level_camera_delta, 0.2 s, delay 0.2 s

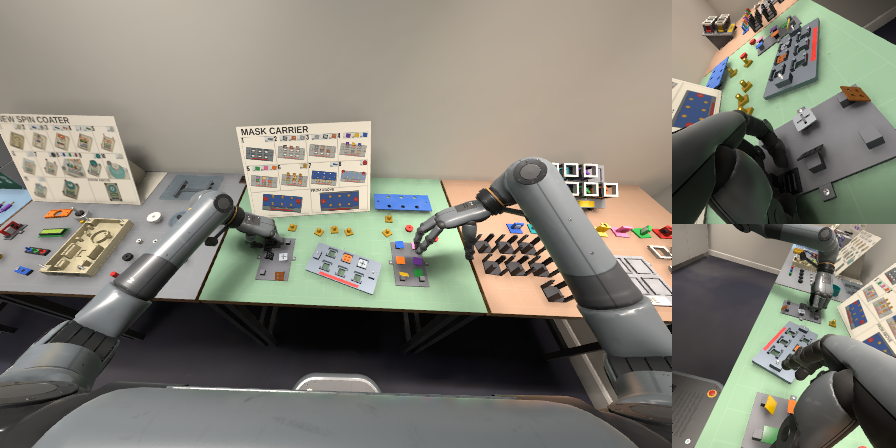R 266 474 292, -6 93 -36, -97 3 22, 96, tips 17 -13 122, 29 106 123, 6 107 125, -18 107 121. L -219 610 394, 1 100 0, -99 1 -16, 14, tips 17 -24 107, 26 -67 109, 6 -43 74, -13 -40 66. Base. Camera 617, 0 78 62, 100 0 0

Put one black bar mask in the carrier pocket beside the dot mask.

R500500500t500500500r500500500 L500504499500500500491t500495500i500509500m500500499r500500500 B500500500
